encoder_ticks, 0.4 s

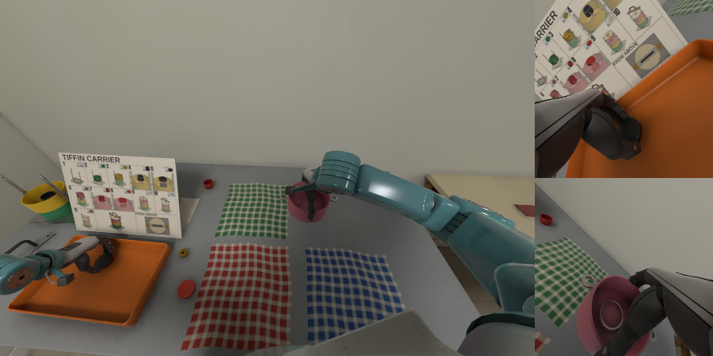R joints 47 47 -49 132 29 -105 75, 438 -229 212, 0 0 -100, 95 -31 0, 96, tips 15 -24 117, 21 110 121, 4 109 124. L joints 78 65 -115 80 77 -11 15, 498 439 32, 0 1 -100, -98 21 0, 45, tips 15 -16 124, 21 -77 126, 4 -77 125. Torso joints 351. Base. Head -15 44. Camera 133 -21 631, 69 -19 -70, -26 -97 0
2587,2588,1487,3550,2379,855,2900,96,15,-24,117,21,110,121,4,109,124,2930,2793,739,2953,2923,1918,2221,45,15,-16,124,21,-77,126,4,-77,125,351,0,0,2048,1878,2549

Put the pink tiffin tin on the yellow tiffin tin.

2586,2586,1485,3556,2377,848,2904,96,12,-8,122,19,89,126,7,93,126,2954,2824,751,2997,2899,1883,2236,30,15,-23,123,21,-72,125,4,-74,124,351,0,0,2048,1878,2549
